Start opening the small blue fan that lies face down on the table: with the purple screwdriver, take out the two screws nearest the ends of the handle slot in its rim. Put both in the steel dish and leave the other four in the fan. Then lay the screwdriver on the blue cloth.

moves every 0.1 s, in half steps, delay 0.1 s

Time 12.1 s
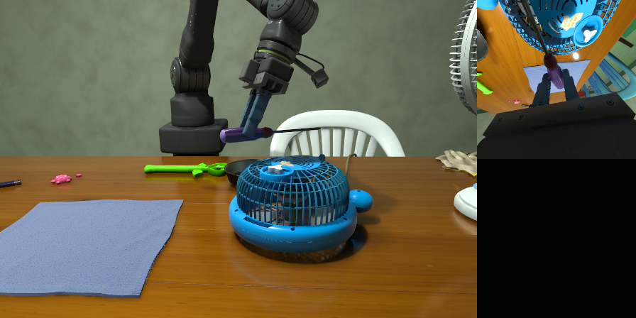C516 R497532404460590483517489402025

R409536593501556502500
R411546591501554502500
R417556587502552499500
R418564584502552499500
R426564578500548500500
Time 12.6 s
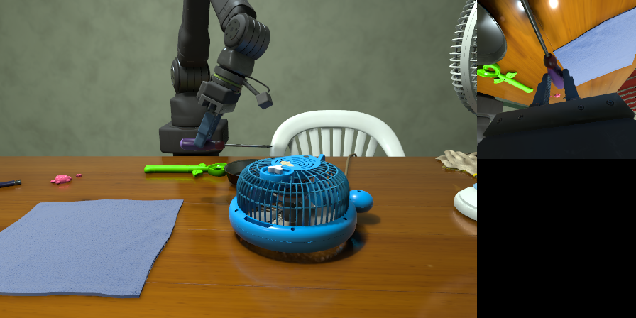C516 R475544428457590504469490406025

R436562568501540502500
R449558556501532502500
R461554542500524500500
R475552526500516500500
R488550514500508500500
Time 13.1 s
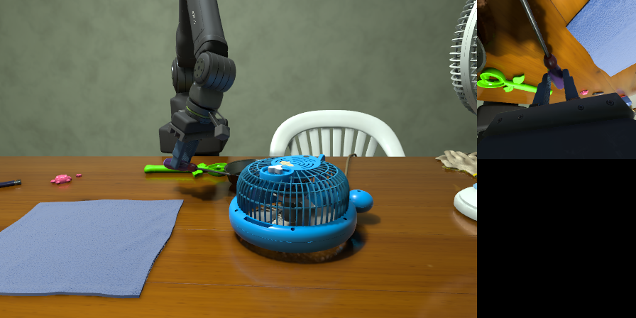C516 R463558441460590515445490417025

R495550506
R498546501
R500538497
R500528500
R500514500
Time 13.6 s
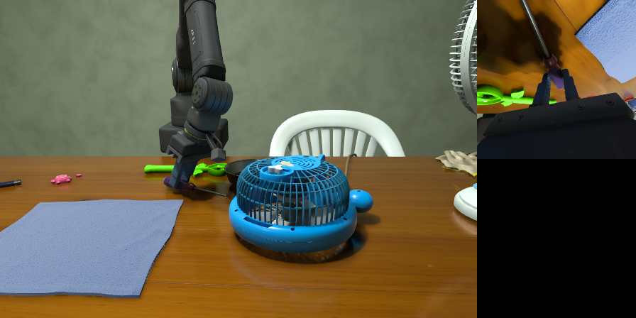C516 R462571442460590516444490418025

hold
hold
R500500500500500500519
hold
hold
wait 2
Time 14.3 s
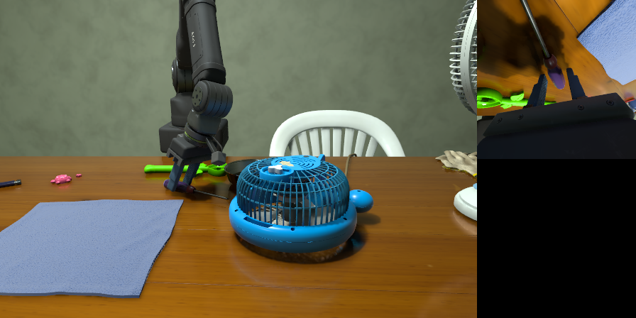C516 R462571442460590516444490418044

hold
R503488498
R509464496
R510448497499500498500
R504446499498500497500
R494452505493500488500
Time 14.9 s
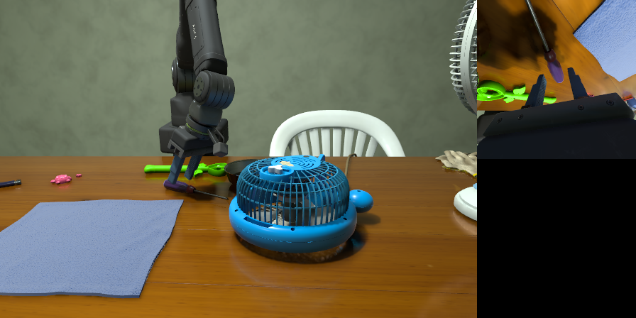C516 R464563442460591516444489418044

R481450512488500474500
R472456519480498457500
R465466524474496445500
R464478525470496440500
R466488521472498443500
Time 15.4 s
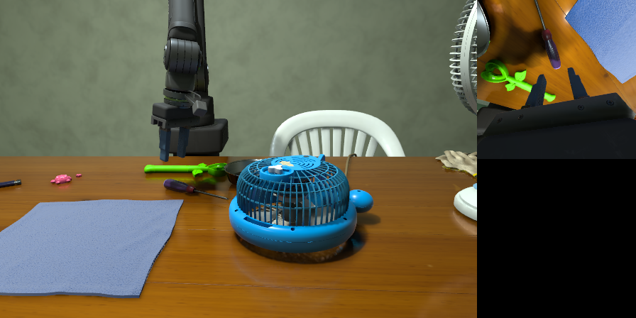C516 R459553446488599501443494418044

R468498517474498449500
R478514511481498464500
R486526508488498477500
R495532504493498488500
R498530501
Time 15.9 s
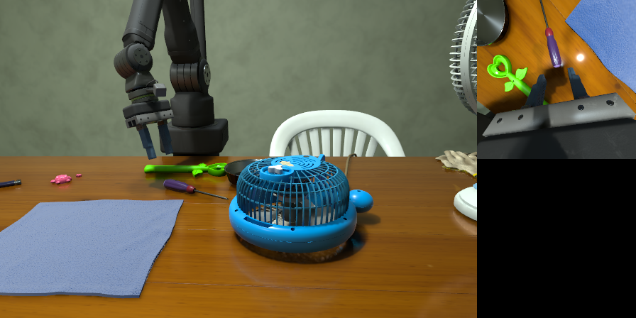C516 R452554450526595481443500418044

R500520500
R500506500
hold
hold
hold
R503512498500500500495
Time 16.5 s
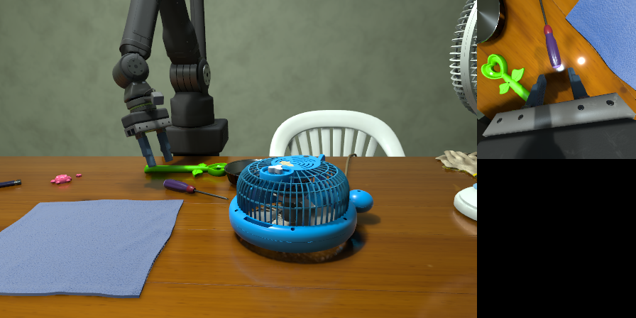C516 R451558450528594480443500418044

R505526496
R508538494
R511542494501500502500
R512542493
R511536494
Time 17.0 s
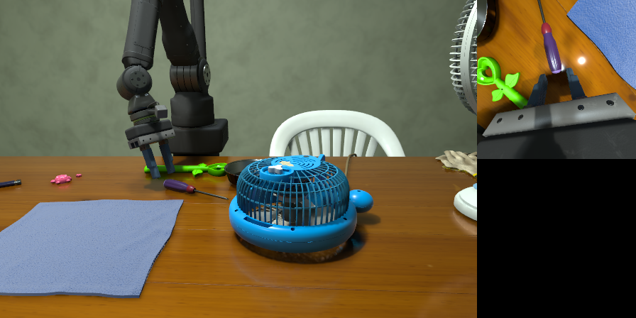C516 R453567449528594481443500418039

R508530494
R505522496
R503510498
hold
R500500500
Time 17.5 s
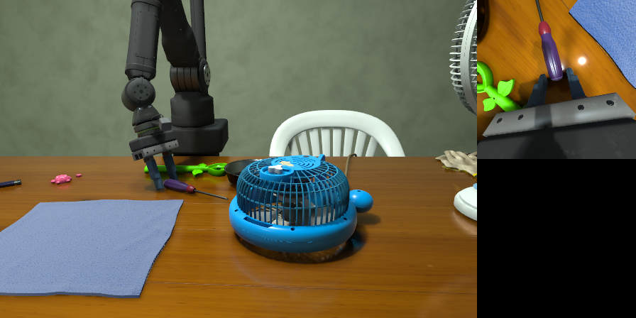C516 R455572448528594481443500418039

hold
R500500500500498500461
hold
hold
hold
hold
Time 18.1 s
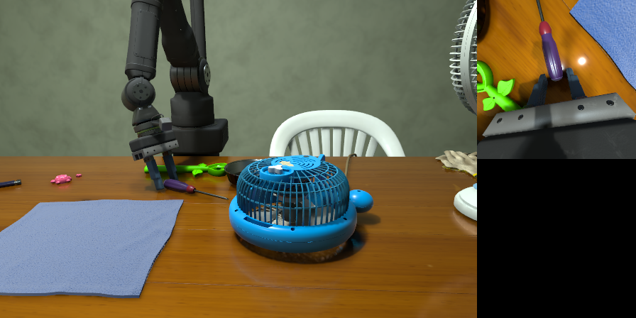C516 R455572448528594481444500417029

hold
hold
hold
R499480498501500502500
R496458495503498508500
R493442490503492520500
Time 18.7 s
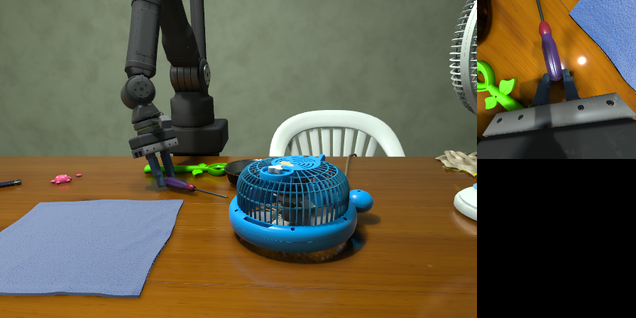C516 R454568447526595482444499417026

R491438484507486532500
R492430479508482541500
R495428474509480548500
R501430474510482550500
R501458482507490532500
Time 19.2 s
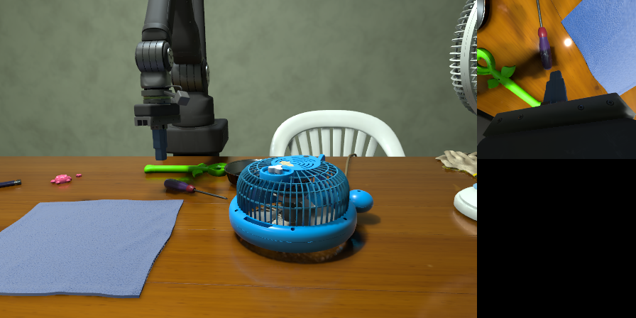C516 R453550442492599491460488409000

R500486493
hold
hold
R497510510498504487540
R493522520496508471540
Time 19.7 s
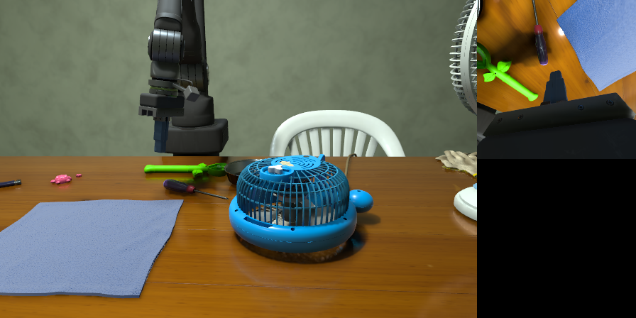C516 R453549441488599492462488408000

R487534530493512458540
R487538532491514452540
R484534529491514454534
R488524521494512465500
R494514512494506479500
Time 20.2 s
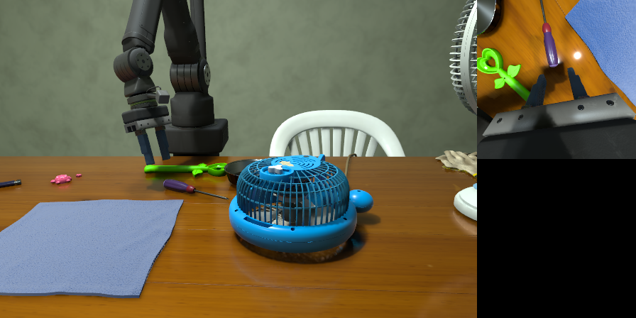C516 R450558449526595483448499415044

hold
hold
hold
hold
R506512498500502500495
R514526495500504500500
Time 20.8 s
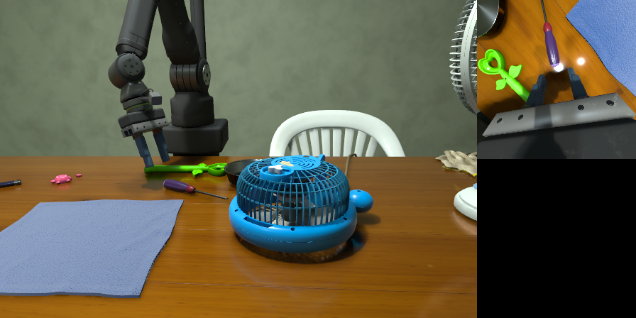C516 R450559450529594482447500415044

R518538491502506499500
R520544493502506499500
R517544492500504500500
R515540494
R512530493
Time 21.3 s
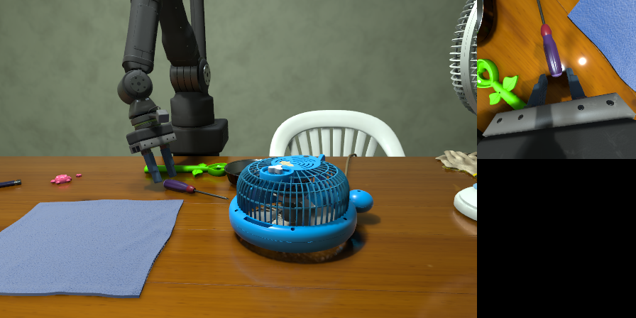C516 R455570447528594481444500417039

R508522494
R503512498
hold
R502504499
hold
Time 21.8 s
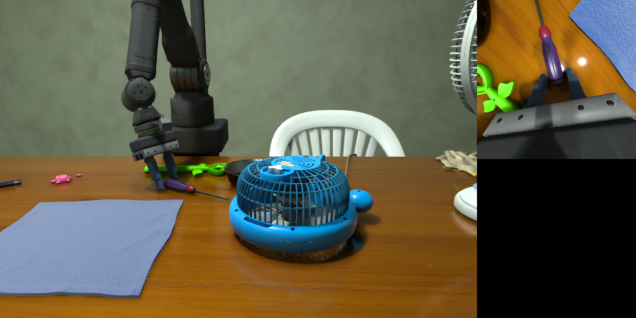C516 R456573447528594481444500417039

hold
hold
hold
R500500500500500500461
hold
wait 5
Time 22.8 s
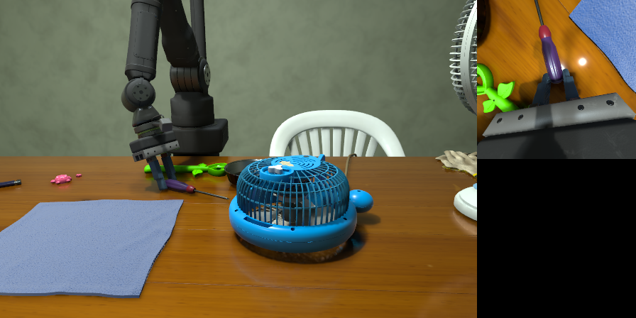C516 R456573447529594481444500417026

hold
R500494500
R499482498501500502500
R494456495502494513500
R489432488505488526500
R490424483506484538500
R490430477506482545500
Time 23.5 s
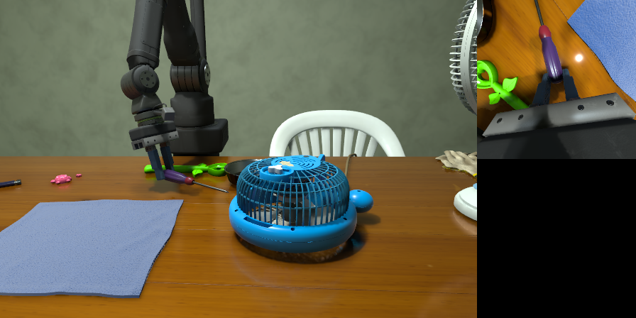C516 R454564446520597484447497415026

R495430474508478551500
R503426468510476557500
R515422466510476560500
R525426466509476558500
R535428466508476561500
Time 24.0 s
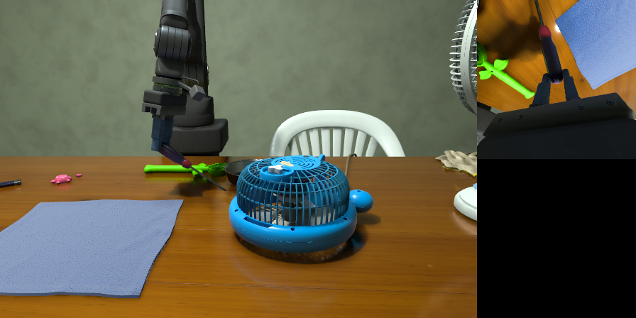C516 R454545439477597492470485406026

R546436468508476561500
R556444471510476560500
R562452473510476560500
R568464477510476557500
R570474480509476556500
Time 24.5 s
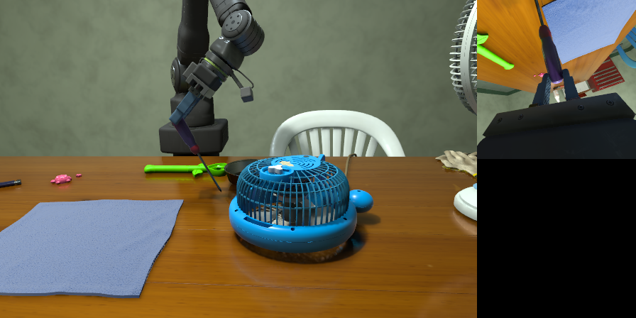C516 R467528430432572489500485401026

R564488485509480548500
R554500489508484541500
R545510494507486532500
R532516496504490522500
R519516498502494513500
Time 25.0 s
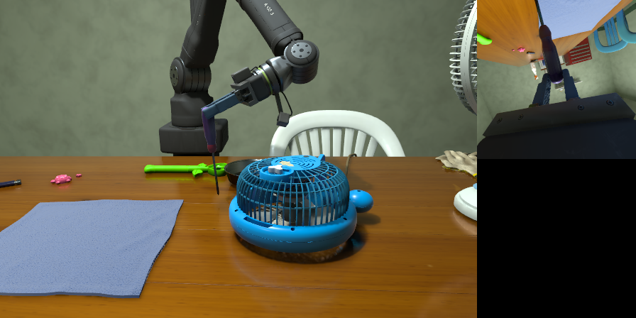C516 R483525426410539479522498402026

R509516498502498509500
R500512500
hold
R500506500
hold
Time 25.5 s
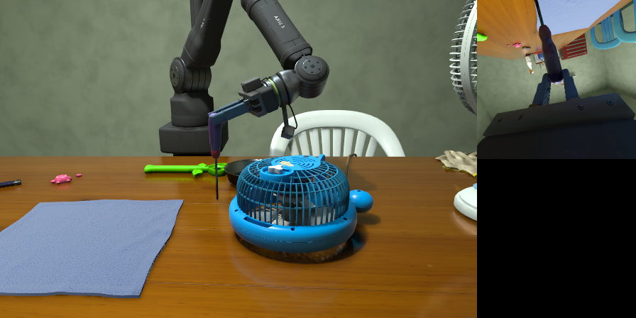C516 R485528426408533478523500403026

hold
R498506501500500497508
R498506501501500494500
R500510500506500475500
R501514502512500456500
R501518502515500444508
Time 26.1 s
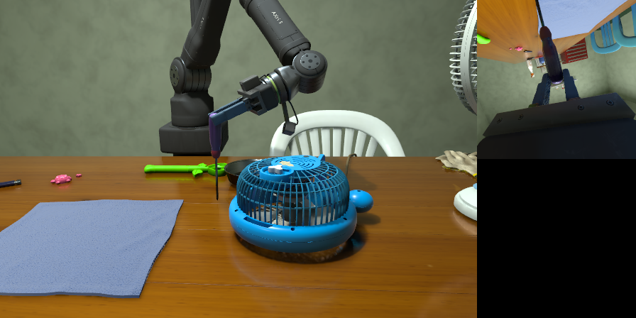C516 R485528426414547480524501403027

R501518502514500442508
R501516502514500442500
R503516500515500444500
R504514499515500444500
R504514502514500445500
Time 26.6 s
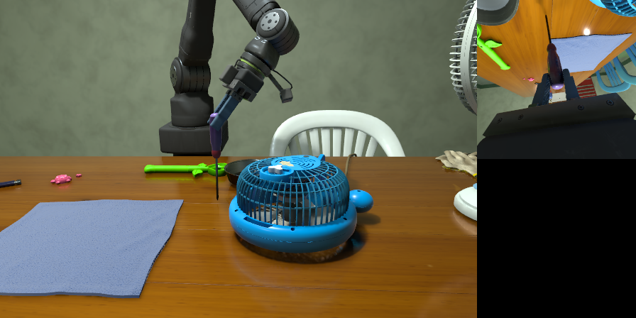C516 R486532426449585488524501403027

R504514502514500445500
R503516500515500446500
R503516500515500446500
R503516500513500448500
R501510502509502466500
